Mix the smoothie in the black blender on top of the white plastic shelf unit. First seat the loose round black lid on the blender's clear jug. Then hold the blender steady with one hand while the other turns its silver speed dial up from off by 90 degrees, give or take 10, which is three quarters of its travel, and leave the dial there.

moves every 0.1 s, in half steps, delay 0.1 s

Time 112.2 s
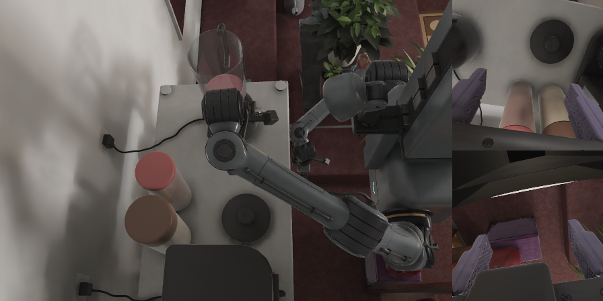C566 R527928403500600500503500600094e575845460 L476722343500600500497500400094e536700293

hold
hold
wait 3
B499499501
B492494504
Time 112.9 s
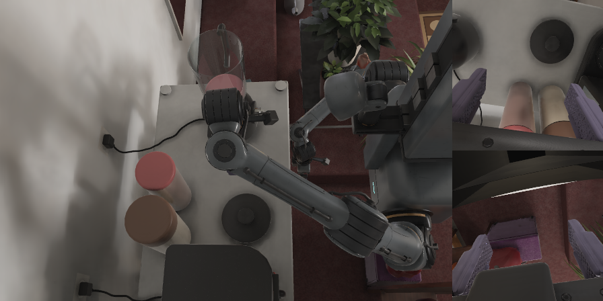C566 R527928403500600500503500600094e575845461 L476722343500600500497500400094e536700293

B480485510
B468476516
B461470520
B459468521
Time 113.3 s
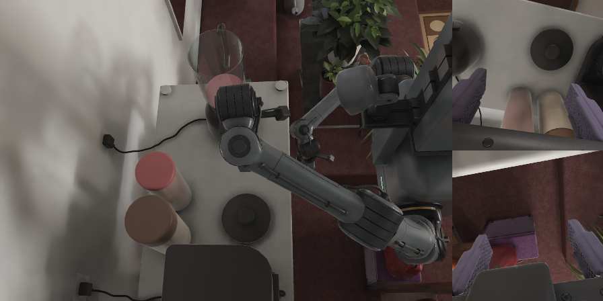C566 R536928408500600500499500600094e583845469 L487722346500600500501500400094e551700300

B462470520
B470476516
B482486510
hold
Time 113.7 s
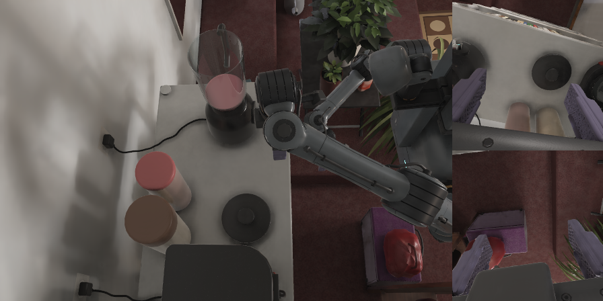C566 R549928417500600500494500600094e592845479 L504722352500600500506500400094e568700308

hold
hold
hold
hold
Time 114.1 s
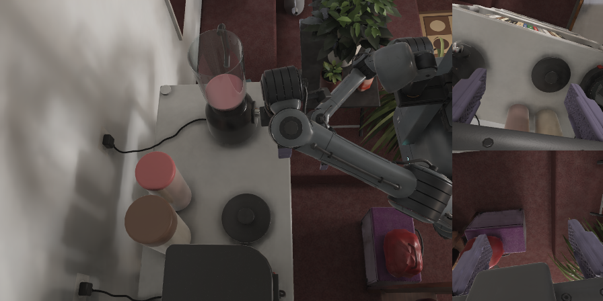C566 R549927417500600500494500600094e591845478 L504722352500600500506500400094e568700308

R491502536496498496500 L500502504508488492476
R482502576492496492500 L502504508518474484500
R472502607490496492500 L502506510525464479500
R465502613488494492500 L502506512525458475500
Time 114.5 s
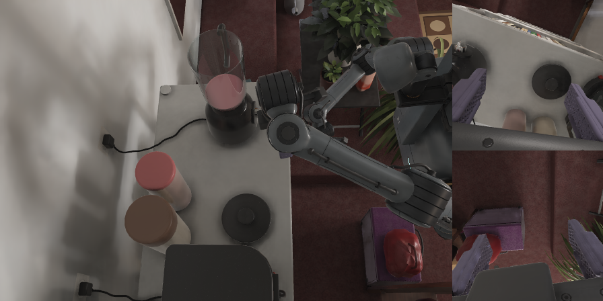C566 R546928428504600496492504600094e591839487 L504722353507599509520508402089e566702304

R455498617486492492500 L500504514525456471500
R443492613484492496500 L498504514525456469500
R428482598484492502500 L498502512523456469500
R412472582486492506500 L498502512519456466500
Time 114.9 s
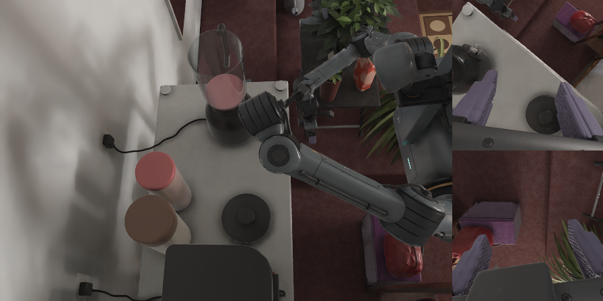C566 R535927453509599486486515598094e588830497 L504723356522592532554516417070e562706295

R396460564486494512500 L496500512517456464500
R389450545486494518500 L496500512515458462500
R389440531485494522500 L494502512513458460500
R389428523485494524500 L490502512513458460500
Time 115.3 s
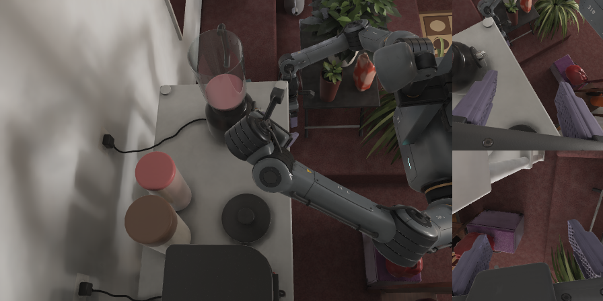C566 R516919465501597476480524595094e581826498 L503724358532581550579507439070e559710289

R394418518485494526500 L488502512513456464500
R398412510485496528500 L488504512513454466500
R406406506485496528500 L486508510513454468500
R412400506485494530500 L484510508513452470500
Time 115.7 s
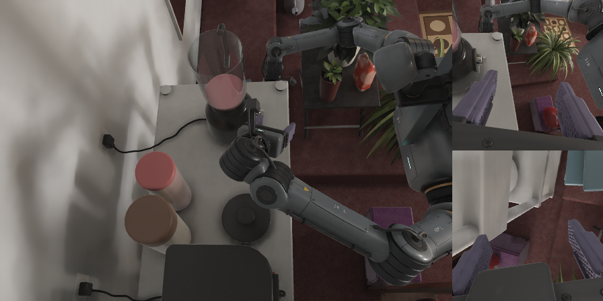C566 R492901469484592465471530591094e573821499 L501724361532566568594486468070e558715280

R418394504485494530500 L482514508511448474500
R424390502483494530500 L480518506509446478500
R430382500483494532500 L480522502506444482500
R438378499483494532500 L480528498504444486500
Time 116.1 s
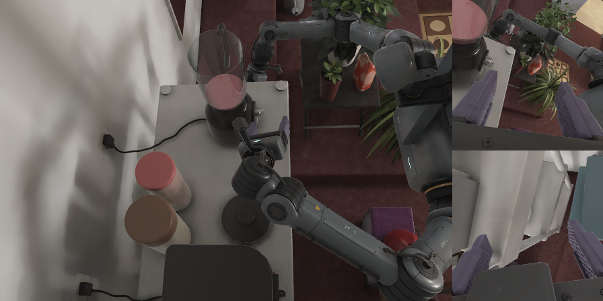C566 R471874470464580452458532585094e569814501 L496728363511554584594466509070e565719267

R446376497483492530500 L480534494502442490500e541504459
R452372495483492532500e492472512 L478538491500442492500e541502465
R462370489481492532500e500468518 L478542485496442496500e543492477
R472368485481490532500 L480546482494440498500e542484487
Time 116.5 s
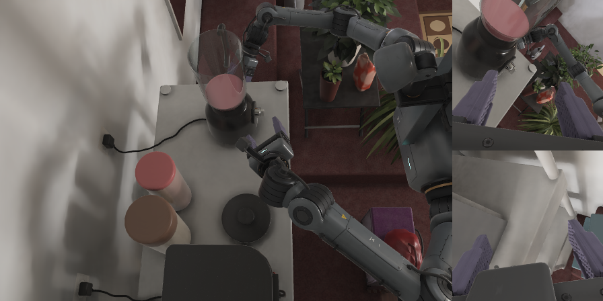C566 R460846469450562440446531578094e567808504 L492736362478553582578458547070e574718259

R482368480483488532500 L481548476492442502500e530490491
R493366472483488530500 L481552472490442504500e518492496
R503370462485486530500 L483556468486442506500e512484508
R513376450487484530500 L485560462484442506500e498484518
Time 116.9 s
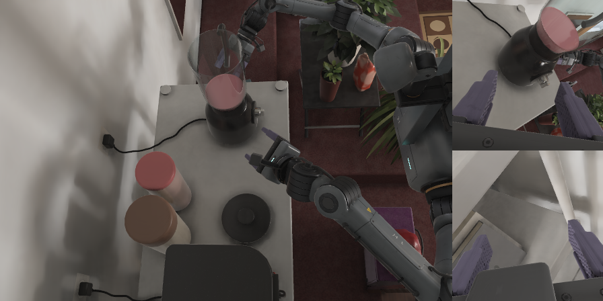C566 R457816463444542429432526569094e567805505 L487747356445557561549463579070e579716259

R523386437489482526500 L485564456482444508500
R532394427491482524500 L485568450482444512500e481476542
R538398419491482524500 L487572444480444514500e469478551
R544404415493482524500 L491576438478446513500e462472571
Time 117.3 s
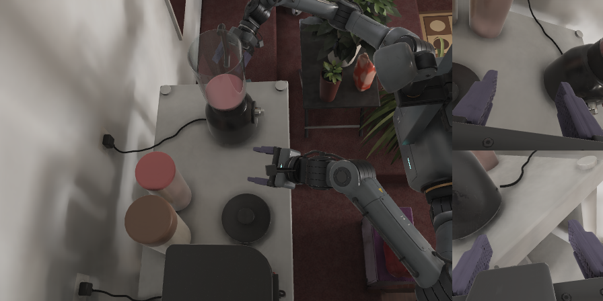C566 R462791449447525419420516557094e566806504 L484762345422557524513477597070e575712266

R546408413493482524500 L494580430474448513500e456466591
R546416415494482520500 L496582426474452515500e451470609
R540430429496484516500 L500572434476460513500e457476613
R531448445498488514500 L501556450482468510500e462490599
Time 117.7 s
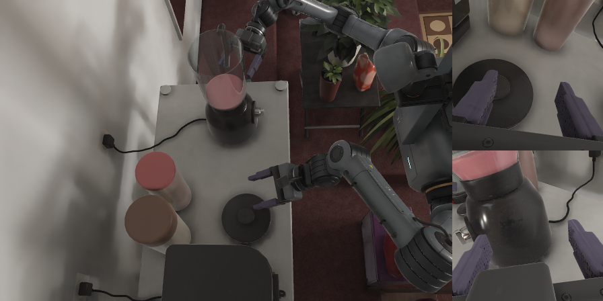C566 R472771430455514412411504546094e561808500 L483779330414549483478495597070e566706287

R517472470498492508500 L501530472490482506500e473500559
R506492490
hold
L500504500
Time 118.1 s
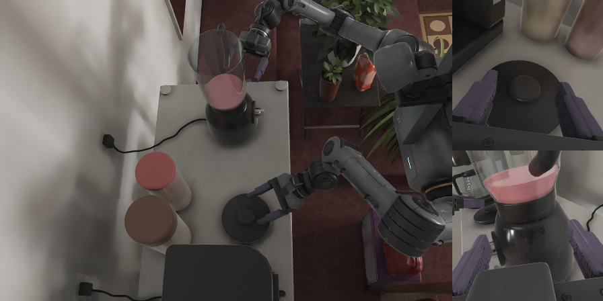C566 R476766424459511409409500541094e559808499 L483784324415544471467499595070e562706294

hold
hold
hold
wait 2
L482510496500500500497
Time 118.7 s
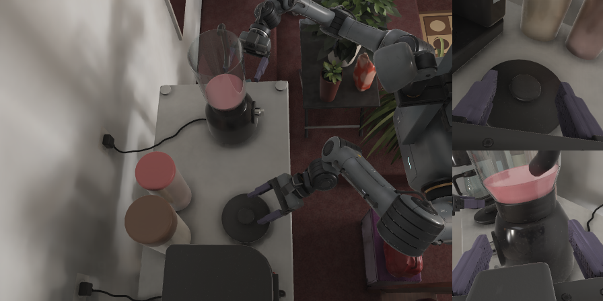C566 R476766424459511409409500541094e559808499 L483785324415544471467500595070e562706294

L466522491
L462532489
L466538489
L476536491
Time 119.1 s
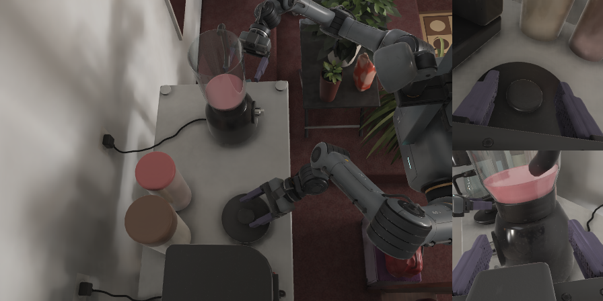C566 R475766424459511409409500541094e559808499 L475792322415544471467500594067e556711293

L486530496
L494518498
hold
hold
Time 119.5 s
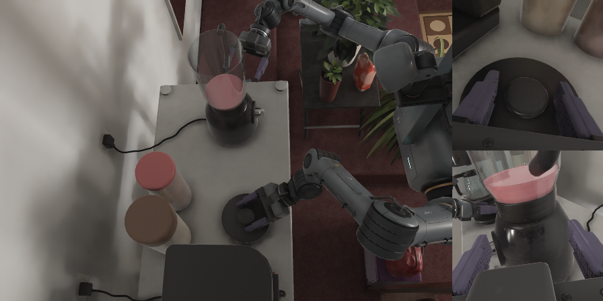C566 R475766424459511409409500541094e559808499 L474796321415544471467500595067e553714294

L502500500500500500460
L500500500500500500460
L500500502500500500460
hold
L500500500500500500460
L500500500500500500490
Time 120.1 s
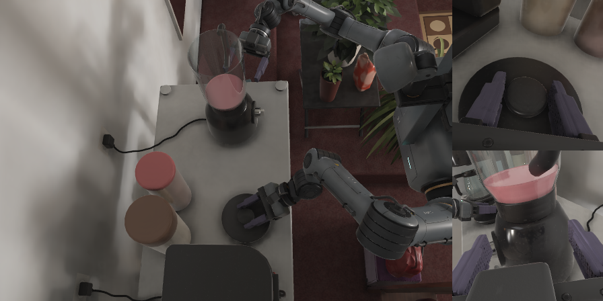C566 R475766424459511409409500541094e559808499 L474796322415544471467500594051e553714294

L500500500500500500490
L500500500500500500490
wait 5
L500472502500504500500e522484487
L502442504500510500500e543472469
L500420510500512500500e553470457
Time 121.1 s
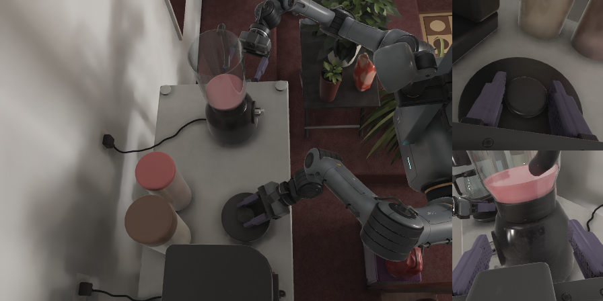C566 R476766424459511409409500541094e559808499 L474789322414544474471500596051e558710291

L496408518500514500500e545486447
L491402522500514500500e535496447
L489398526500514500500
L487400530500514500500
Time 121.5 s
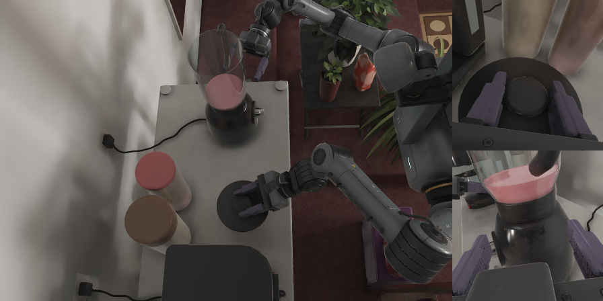C566 R475766424459511409409500541094e559808499 L472768327412544483481500598051e567708281

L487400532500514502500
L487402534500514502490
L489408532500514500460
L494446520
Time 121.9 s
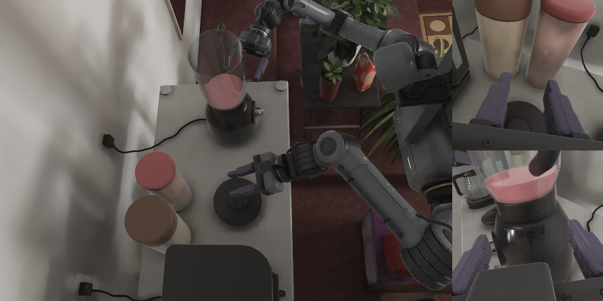C566 R475766424459511409409500541094e559808499 L470747334410544492491501600037e572705279

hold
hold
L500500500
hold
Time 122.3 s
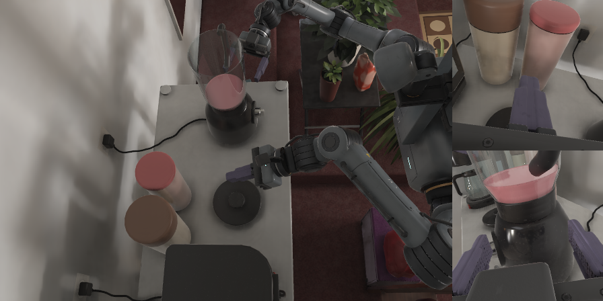C566 R476766424459511409409500541094e559808499 L470745335410544493492500600000e572705279

L502502500500500500540
L510528504498496500540
L522558507498490500540
L530586509500486500540
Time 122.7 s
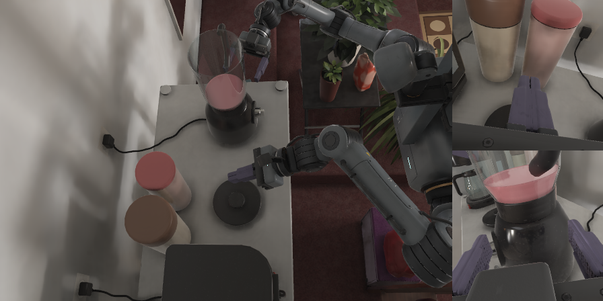C566 R475766424459511409409500541094e559808499 L472751336411544489489501599014e571705282

L532602507502486500540e469500543
L526610505502488500540e461506547
L516608500502490502527e453516547
L504594498502492500500e455522541
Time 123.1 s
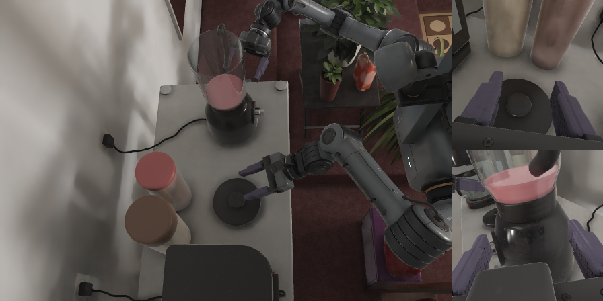C566 R475766424459511409409500541094e559808499 L477774337412543482480499598070e562706291

L496570496500494498500
L496538496
L498514498
hold
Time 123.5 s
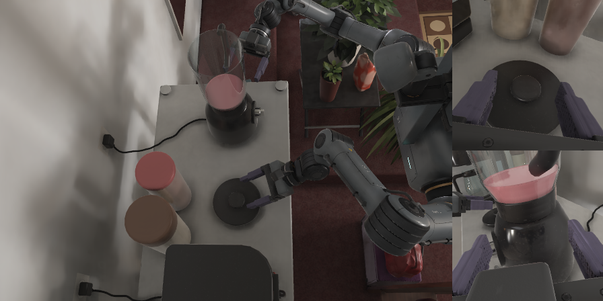C566 R476766424459511409409500541094e559808499 L477784336413544479477500597070e557710295

hold
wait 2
L500498500
hold
L502498500
